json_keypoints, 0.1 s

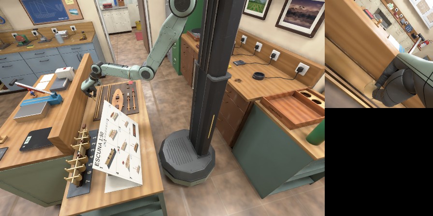R 696 -279 129, -1 -18 -98, 100 -7 1, 0, tips 19 47 148, 22 65 150, 8 52 78, -13 50 69. Base. Camera 373 736 796, -15 -72 -68, -96 27 -7
{"arm": {"points": [697.0, -257.2, 246.7, 686.2, -278.0, 128.6, 706.1, -279.5, 128.7], "thumb": [19.0, 46.9, 148.1], "index": [22.3, 65.2, 150.0], "middle": [8.1, 51.8, 78.1], "ring": [-13.4, 50.0, 69.4]}, "base": [0.0, 0.0, 0.000]}

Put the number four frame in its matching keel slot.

{"arm": {"points": [697.4, -257.4, 258.6, 686.0, -278.1, 140.5, 706.3, -279.5, 140.5], "thumb": [21.1, 60.7, 143.2], "index": [24.5, 51.5, 144.9], "middle": [8.1, 52.8, 76.4], "ring": [-13.4, 50.8, 67.4]}}
